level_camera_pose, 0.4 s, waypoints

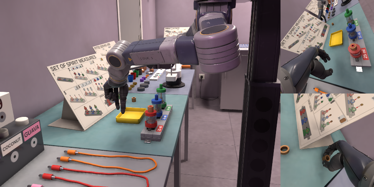R -141 409 1463, 0 100 0, -90 0 -43, 14, tips 15 31 124, 24 58 125, 6 61 125, -10 40 59, -21 40 54. L -80 313 891, 0 100 1, 27 1 -96, 30, tips 15 -24 124, 24 -69 126, 6 -70 125, -10 -40 66, -21 -39 60. Base. Camera 447, -1 28 96, 100 4 0
R465602616500600500410500457014t500500500i500500500m500500500r500500500l500500500 L480578473500600501527501404030t500500500i500500500m500500500r500500500l500500500 B500500500

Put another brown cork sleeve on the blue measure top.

R465600616500600500410500457000t501514496i499493498m500493497r500502497l500502497 L480578473500600501527501404031r500500499
